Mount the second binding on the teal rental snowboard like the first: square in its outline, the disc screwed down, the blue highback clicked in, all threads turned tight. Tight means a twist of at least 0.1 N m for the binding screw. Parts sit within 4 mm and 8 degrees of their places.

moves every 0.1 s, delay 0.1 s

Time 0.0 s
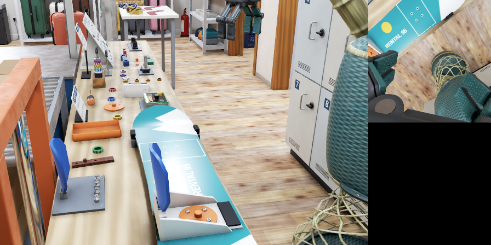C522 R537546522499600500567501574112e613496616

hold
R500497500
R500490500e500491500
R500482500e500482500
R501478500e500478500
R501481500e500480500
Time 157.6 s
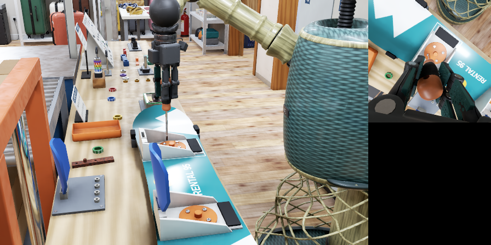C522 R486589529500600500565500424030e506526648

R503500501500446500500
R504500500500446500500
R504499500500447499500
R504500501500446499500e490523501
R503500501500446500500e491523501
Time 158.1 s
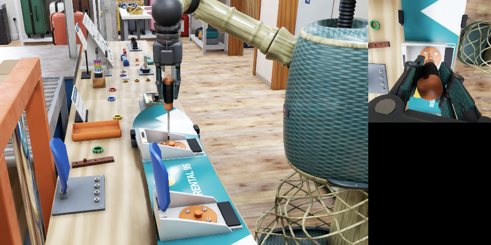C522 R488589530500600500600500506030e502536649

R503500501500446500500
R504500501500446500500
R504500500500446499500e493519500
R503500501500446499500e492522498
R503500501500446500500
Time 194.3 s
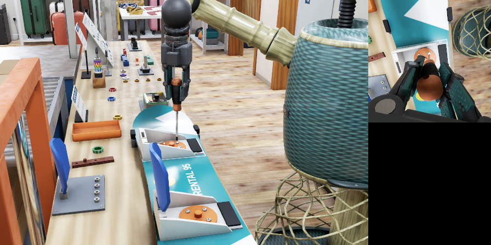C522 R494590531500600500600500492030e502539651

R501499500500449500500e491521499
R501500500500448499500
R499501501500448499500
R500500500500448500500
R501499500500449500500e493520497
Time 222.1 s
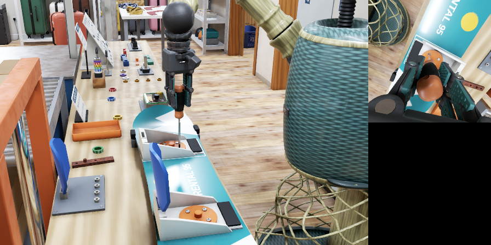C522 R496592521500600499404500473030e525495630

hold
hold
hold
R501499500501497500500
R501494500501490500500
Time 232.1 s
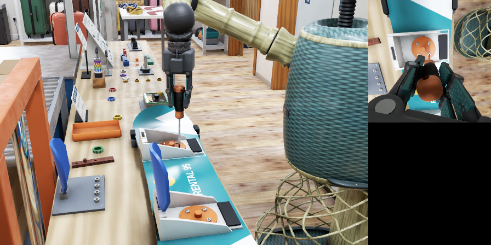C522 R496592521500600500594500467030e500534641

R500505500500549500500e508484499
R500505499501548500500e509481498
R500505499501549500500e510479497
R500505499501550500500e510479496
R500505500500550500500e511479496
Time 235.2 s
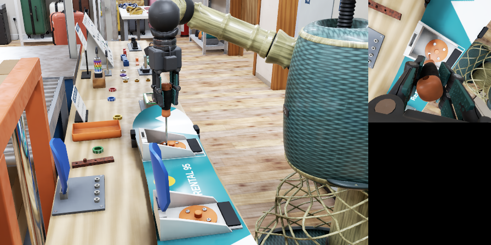C522 R486590519500600500592500540030e496544638

R500502500
R500504500
R500507500
R500508500500502500500
R500505500500514500500
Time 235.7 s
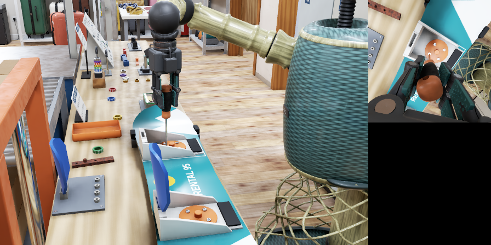C522 R486592519500600500592500540030e496544638

R500505499500528500500e502495501
R500505499500536500500e503493500
R499505499500536500500e503492500
R499505500500525499500
hold
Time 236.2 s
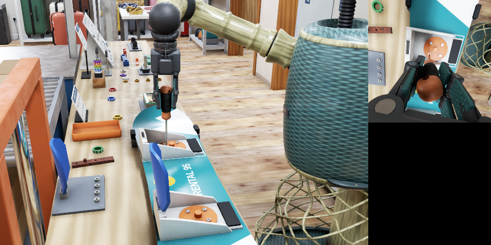C522 R486592519500600500600500500030e497541638

R500505500
hold
R500505499500505500500
R500505500500500500500
R500504500500496499500
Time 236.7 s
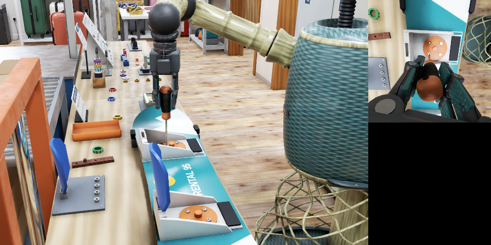C522 R486592519500600500600500494030e497541638

R500499500500496499500
R500494500
hold
R501496500
hold
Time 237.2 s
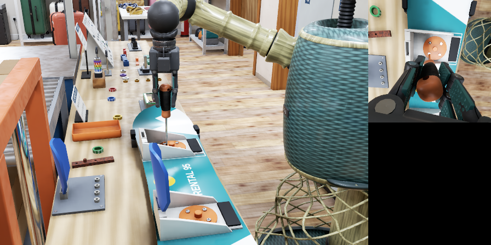C522 R486591519501600500600499498030e497540638

hold
R500490500
R498479502500501501500
R494474508499505501500
R490476516499509500500
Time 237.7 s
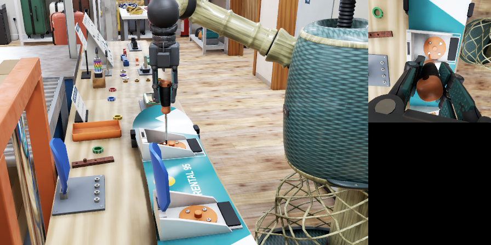C522 R486585520500600500600500496030e499536640

R485478526498514500500
R482480531498517501500e511495529
R481482534498518501500
R479486535498519501500
R478491536498519501500
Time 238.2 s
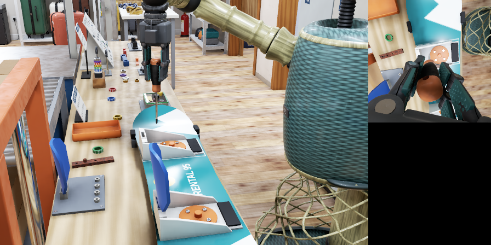C522 R477574536498600496595500467030e506533655

R478496537499519502500
R477498538499519502500
R477499539499518502500e512505529
R478500538499518502500e512506528
R478501538499519502500e513504526
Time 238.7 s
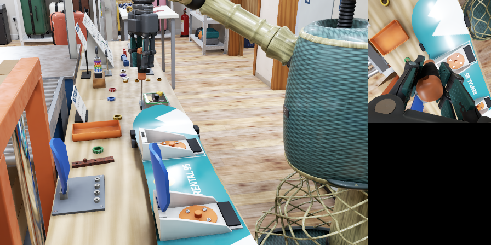C522 R464572557494600494577501436030e513534671

R478499538499519503500e513503524
R477499538499518503500
R477500538499518502500
R478500538499519502500
R478498538499519503500
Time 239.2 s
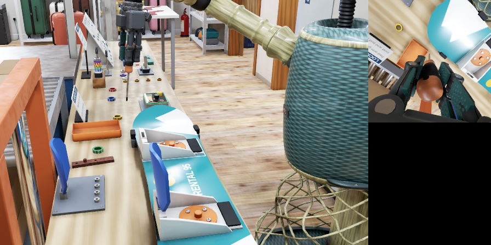C522 R452573578488599495550501413030e520536684

R477499538499518503500
R477500538499518502500e510506516
R477500538499519502500e509506514
R478499538500519503500e509503512
R478499538500519503500
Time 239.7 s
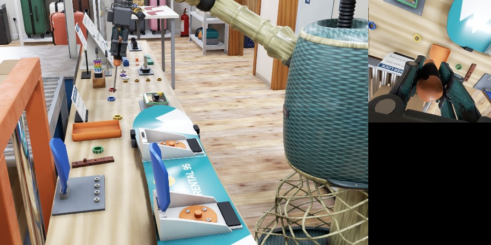C522 R440573600482598497516500401030e526538692

R478499538500518503500
R477500538501518503500
R478499538501518503500
R478499537501519503500
R478499537501519503500e501502503
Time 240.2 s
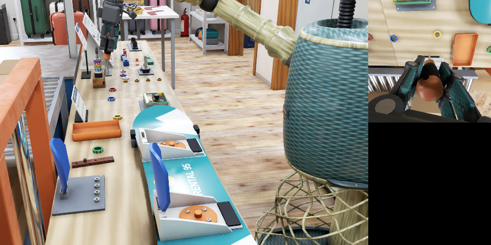C522 R427572621478597504481500402030e529539696

R478501537502518503500e500503502
R478505537502518503500e499503501
R479507536502519503500
R480510535502519502500
R480513534502518502500
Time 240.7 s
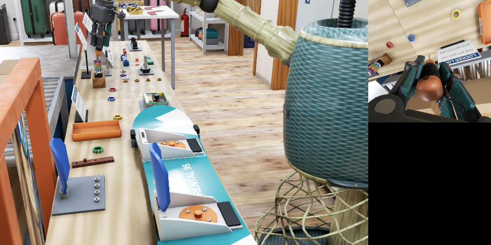C522 R417575640477596514451501413030e529540696

R480518533502518502500
R481521532503518502500
R481522532503519502500
R481522531503519503500
R482523531503518502500
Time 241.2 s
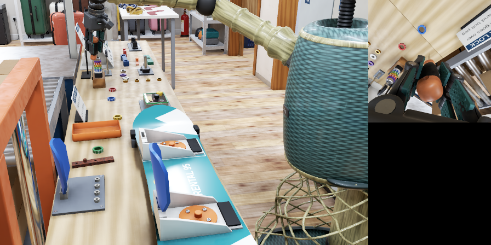C522 R405586661482595525421501438030e525544694

R482524531503518502500
R481524531503519502500e487515490
R482523530503518502508
R485522526502515502500
R488519519502512502500
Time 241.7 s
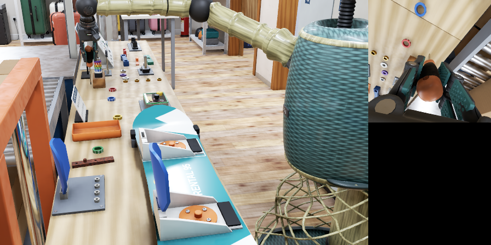C522 R395599679490593534405501469030e517551688

R493518510502507501500
R498519501501502500500
R502518490497500499500
R505518481494500499500
R506521473492500498500
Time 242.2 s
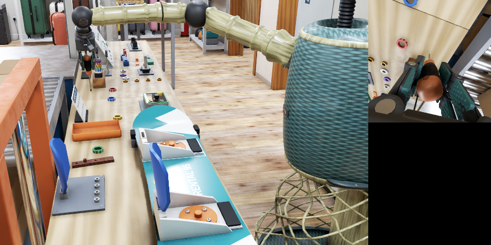C522 R393609681492593535402500478031e515555687

R507528470488500497500
R506531473488500497500
R506533476487500497500
R505534479488500497500
R505534482489500497500
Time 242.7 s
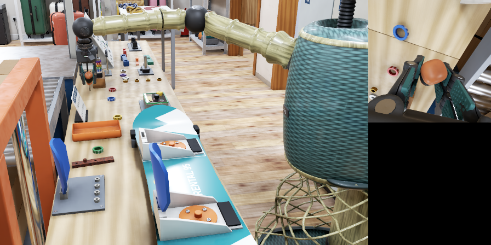C522 R396624667496599517402500478032e514563689

R504531487490500498500
R502527491491500498500
R502522494493500498500
R501517496494500499500
R501510498
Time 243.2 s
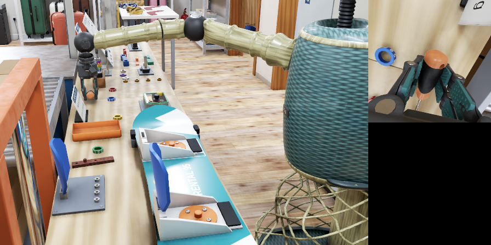C522 R398639662500600502402501478032e514571690

hold
hold
hold
R500500500500500500520
hold
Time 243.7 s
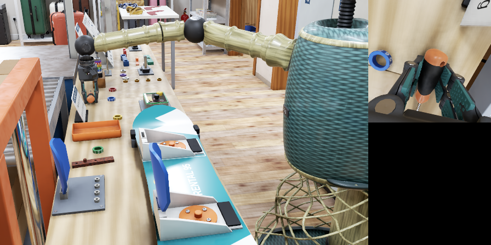C522 R398641662500600501402500478032e514572690

hold
R501499499
hold
hold
hold
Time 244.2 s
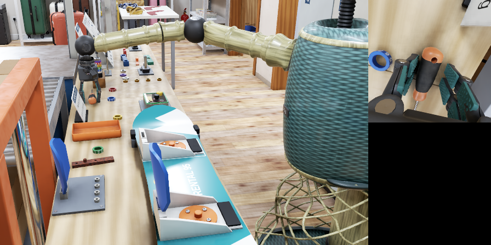C522 R398641662500600500402500478052e514572690

hold
hold
hold
R500499499
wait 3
R501487499
R501475499500500500540
R500466500500500500540
R500464500500500500540
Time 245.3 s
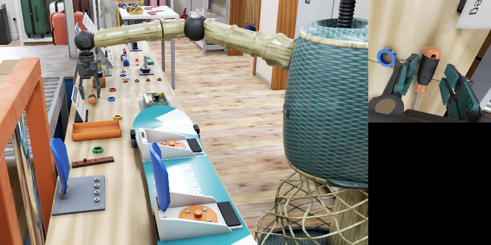C522 R398632662500600500402500478068e514568690

R500457499500499500540e501486498
R501451496500497499520
R504454485500489498500
R506463473500480497500
R508478465500473495500
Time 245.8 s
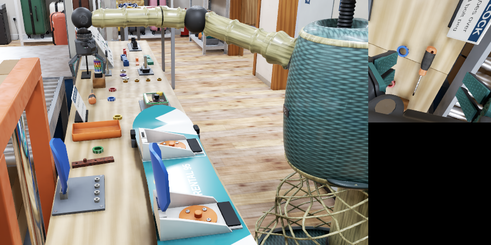C522 R399609656502600500408502462112e514559687

R509491462500469495500
R510499460499468495500
R510500460499468494500
R510500460500468494500
R510500460500469495500
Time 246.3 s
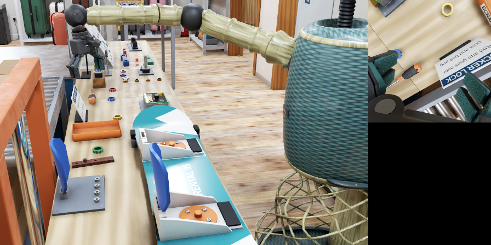C522 R404607635511599504446510416112e508557678

R510500460499469495500
R510499461499469494500e489502481
R510500460500468494500
R510500460500468495500e491492478
R510499460499468495500e493487477
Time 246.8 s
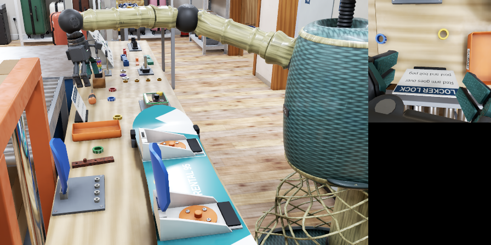C522 R409607613516598513505512401112e503555667

R510498461499469495500e492489476
R509500461499469494500e493487474
R509499461499469494500e494484473
R510499460500468495500
R510499460500468495500
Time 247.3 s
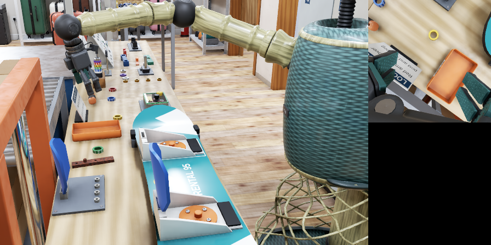C522 R414607591516596522562508422112e499548653

R509500460500468495500e495491474
R509500460500468496500e497484472
R511499457501468497500
R511499456501469497500
R509500456502469498500
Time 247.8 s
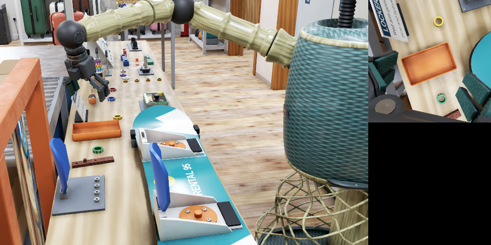C522 R419607568507595531596502471112e496543638

R510500454503468499500
R512499452503468500500
R511499452503468501500
R510500452503468501500
R511500451503469501500
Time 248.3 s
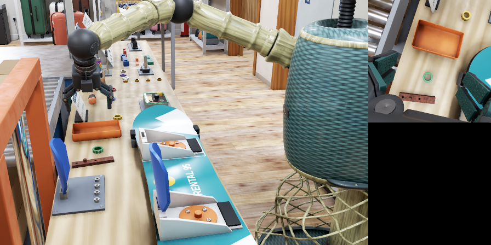C522 R425607542486593535594502533112e495540623

R512500451503469502500
R511501451503468502500
R511504451503468502500
R511506451502468502500
R511508452501468503500
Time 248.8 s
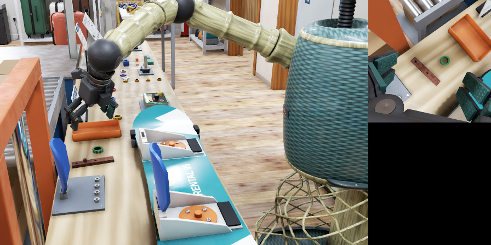C522 R430608515464590526559500581112e495539610

R511509452501468504500e498507487
R510511452500468504500
R510514452500468503500
R510513457500471503500
R510511461500474503500
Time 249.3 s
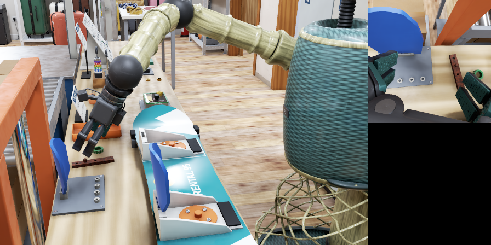C522 R436615489450586502503500600112e494543602

R507508471499480503500
R504505482499487502500
R501502492
R500501497
R500500500499500500500
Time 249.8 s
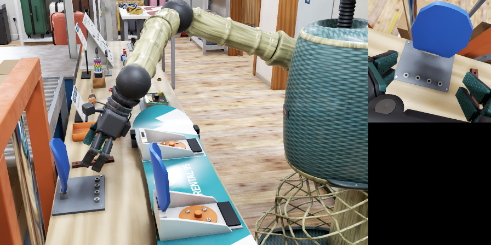C522 R438617480448585491482500598112e493545600

R500500501
R498500500
R491505498
R483509496
R477512494
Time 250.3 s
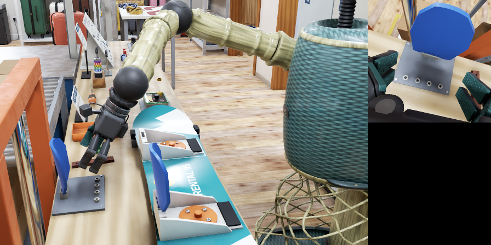C522 R434619479448585490482500598112e492547599

R475512494
R477510495500500500500
R479507496
R482506496e498512494
R485506497
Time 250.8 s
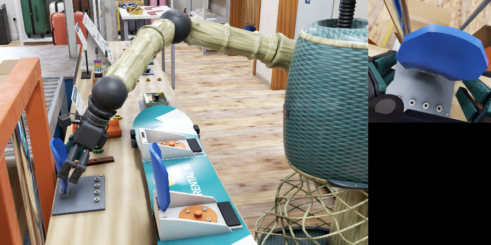C522 R422624476448585490482500598112e491554593

R491503499
R498500499
hold
R501500500500500500460
R500500500500500500460
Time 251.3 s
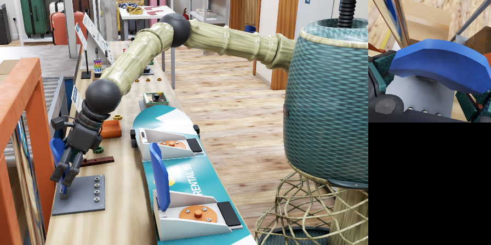C522 R420625476448585490482500598110e491556592

R500500500500500500460
R501500499500500500460
R500500500500500500490
R500500500500500500490
R500500500500500500490
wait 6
R500501500
hold
hold
R500491500
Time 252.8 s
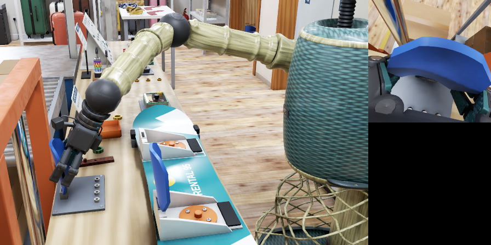C522 R420625476448585490482500598096e491556592

R500481500
R503473503
R507471506
R513466512
R519462518
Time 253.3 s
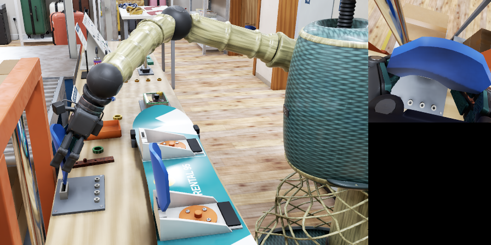C522 R422611479448585490482500598096e493547596

R526463524
R531470529e506478537
R535482533
R537493535
R539497536500499499500
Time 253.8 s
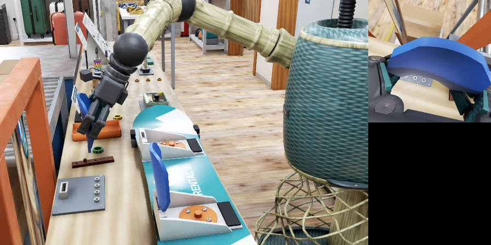C522 R440598495447584490482500598096e496535616

R539499536
R539499536
R539500535e509492536
R537500534e509494534
R534500532e510494531
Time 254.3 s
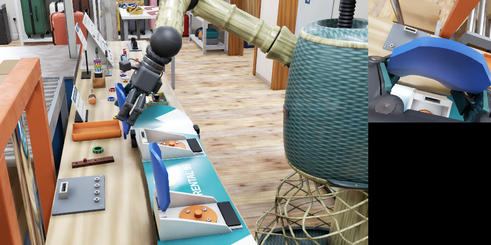C522 R461598514448585489481501598096e502530638

R526501524e508496523
R517502515e505498514
R508502507e502499506
R503501502e500500501
hold
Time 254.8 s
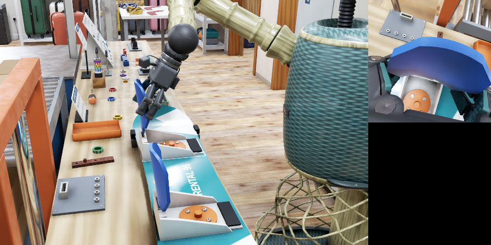C522 R469599521448585489481501598096e504529645

hold
R500504500500501500500
R500509500
R500511500500501501500
R501509500
hold
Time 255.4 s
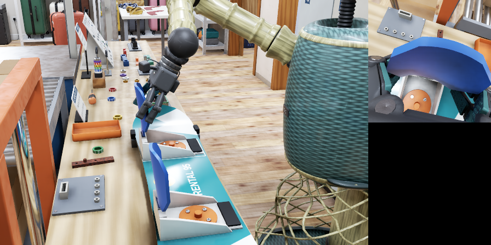C522 R469603521448585490482500598096e503530644

R500501500
hold
hold
R501506500
R501513500
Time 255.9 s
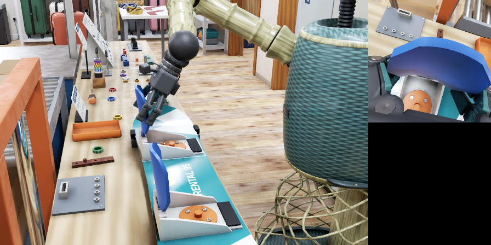C522 R469603521448585490482500598096e503530644

R500514499
R500511499
R501511500
R501515500
R501516500
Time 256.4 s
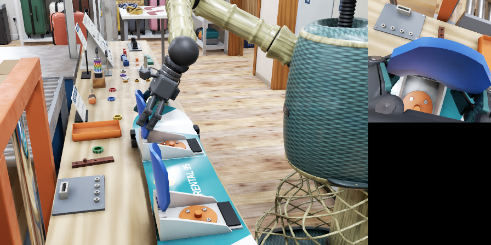C522 R469607521448585490482500598096e502532643

hold
hold
R501510500e497508500
R500505500
R500501500
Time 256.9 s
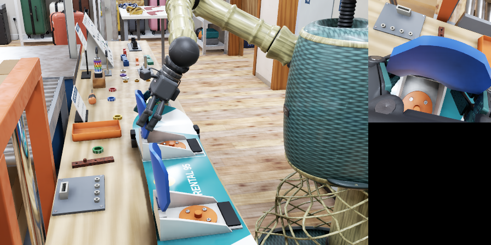C522 R469607521448585490482500598096e502532644

R501498500
hold
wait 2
R500500500500500500515
hold
hold
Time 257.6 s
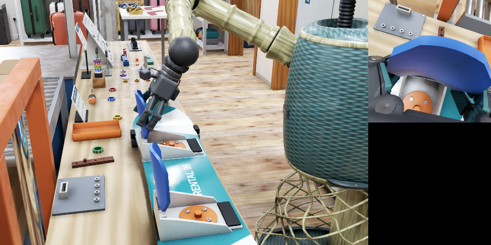C522 R469607521448585490482500598106e502532644

hold
R502499500
R511496502
R522491504
R532485506
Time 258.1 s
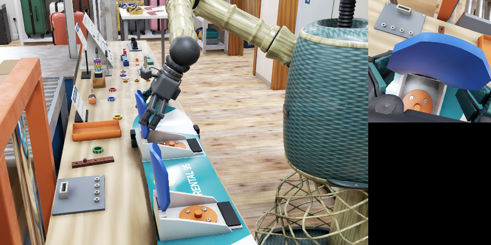C522 R471607522448585490482500598111e503531644

R538480508e511484507
R540477509e512483507
R538476508e512482506
R530480506e510485504
R520487504501500499500
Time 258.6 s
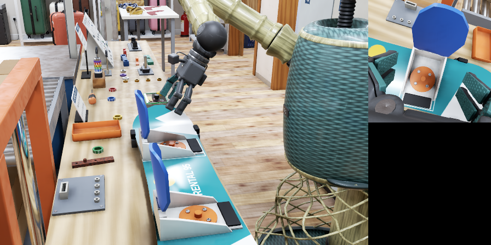C522 R492595526447584490482501598111e510521648

R509494502
hold
hold
hold
hold
